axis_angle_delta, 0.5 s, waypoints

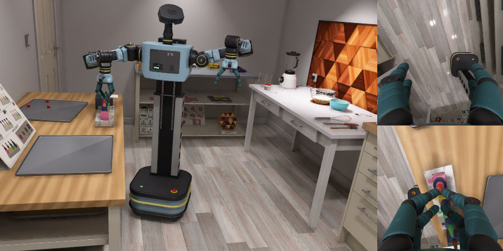R 508 -235 1001, 2 0 -100, 11 -99 0, 2, tips 19 -9 130, 19 10 131, -19 9 131, -19 -10 131. L 387 421 1123, 0 0 -100, 0 -100 0, 112, tips 19 66 131, 19 -66 131, -19 -66 131, -19 66 131. Base. Camera 2159 451 1482, -94 -12 -33, -15 99 7

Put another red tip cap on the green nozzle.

right position: -0.9 -2.6 2.1; rotation: -0.11 0.99 0.04 1.0; gripper: 4.1; thumb: 0.0 -1.9 0.1; index: 0.0 1.8 0.0; middle: 0.0 1.8 0.0; ring: 0.0 -1.7 0.0
left position: 0.2 -0.1 0.0; rotation: 0.60 0.80 0.02 0.1
base: 0.0 0.0 0.0
